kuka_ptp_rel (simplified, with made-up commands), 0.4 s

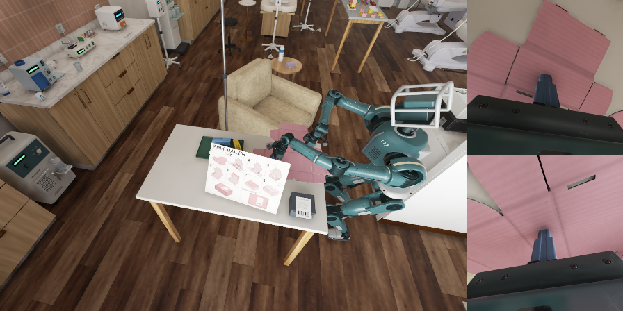R joints 97 24 -98 103 -103 81 87, 485 -54 868, 32 -1 -95, 10 99 2, 0. L joints 92 4 -94 39 -97 73 -129, 685 76 868, 33 0 -95, 23 -97 7, 0. Torso joints 288. Base. Camera 751 971 1929, 13 -63 -76, -98 -19 0

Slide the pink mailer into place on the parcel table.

R: PTP_REL {A1 -0.14, A2 -0.14, A3 -0.05, A4 -0.43, A5 0.04, A6 -0.10, A7 -0.28}
L: PTP_REL {A1 -0.22, A2 -0.52, A3 0.07, A4 -1.21, A5 0.14, A6 -0.09, A7 -0.71}
SET_base({forward -75.3, left 0.8, turn_left -0.17})
